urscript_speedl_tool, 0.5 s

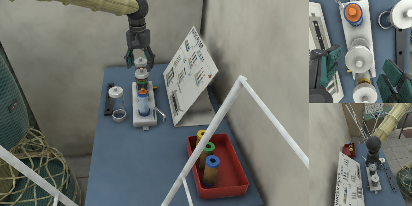R -71 506 880, 0 100 0, -94 0 35, 76. Camera 721, -2 63 78, 100 3 0

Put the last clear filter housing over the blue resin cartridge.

speedl(in_tool([0.157, 0.096, -0.002, -0.01, -0.01, -1.29]), a=5)
rq_move(83)
